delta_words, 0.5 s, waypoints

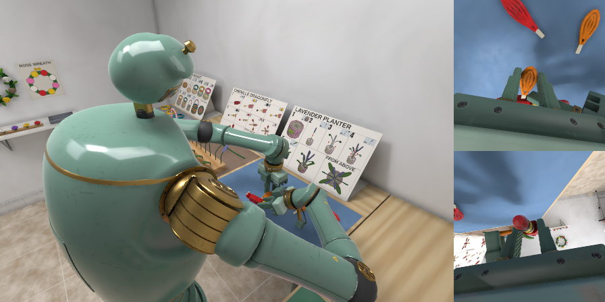R 123 623 657, -60 59 53, -66 1 -75, 26. L 156 618 709, 0 100 2, 58 2 -82, 28. Base. Camera 688, -1 51 86, 100 2 0

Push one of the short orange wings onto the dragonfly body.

R right 0 ccw 1 close 1 L left 1 up 14 tipaway 0 open 15 B500500500
